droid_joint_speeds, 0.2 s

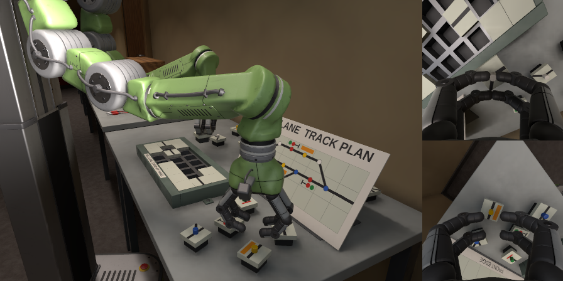R joints 30 12 46 39 139 120 -49, 516 -451 79, 0 0 -100, -93 37 0, 24, tips 18 -20 130, 18 20 130, -18 20 130, -18 -20 131. L joints -19 -13 42 84 121 147 36, 434 71 92, 0 0 -100, 25 97 0, 7, tips 18 12 130, 18 -11 130, -18 -6 129, -18 6 129. Torso joints 768. Base. Camera 429 -902 423, 2 94 -34, 100 -3 -2

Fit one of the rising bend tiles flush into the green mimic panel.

[0.00, 0.00, 0.00, 0.00, 0.00, 0.00, 0.00, 0.81, 0.000, 0.000, 0.000, 0.000, 0.000, 0.000, 0.000, 0.000, 0.000, 0.000, 0.000, 0.000, -0.58, -0.38, 0.06, 0.41, -0.16, 0.20, 0.42, 1.00, 0.000, 0.000, 0.000, 0.000, 0.000, 0.000, 0.000, 0.000, 0.000, 0.000, 0.000, 0.000, 0.000, 0.000, 0.000, 0.00]
